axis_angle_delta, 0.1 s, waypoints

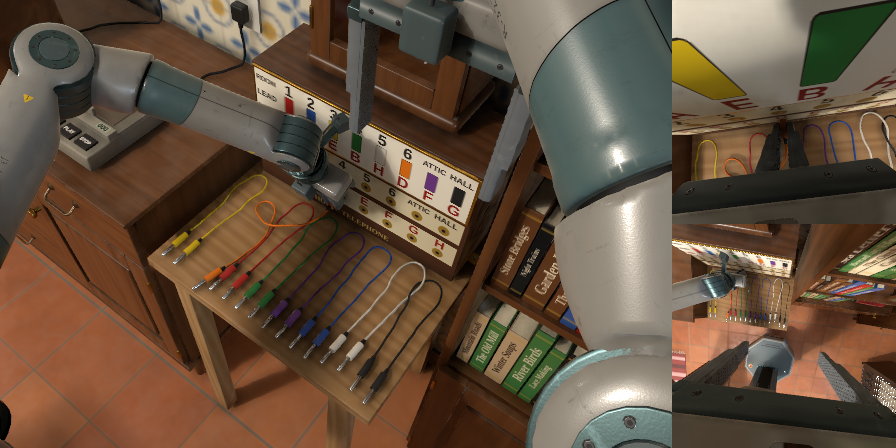R 527 -60 551, 0 0 -100, 6 -100 0, 128. L 744 211 72, 42 2 -91, 5 -100 0, 11. Base. Camera 184 -230 917, 48 37 -79, 64 -77 3

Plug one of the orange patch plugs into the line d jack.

right position: 0.2 0.0 -0.2; rotation: 0.13 -0.45 -0.88 0.2
left position: 1.2 0.0 0.0; rotation: -0.04 -1.00 -0.07 2.1; gripper: 0.0
base: 0.1 0.0 0.0
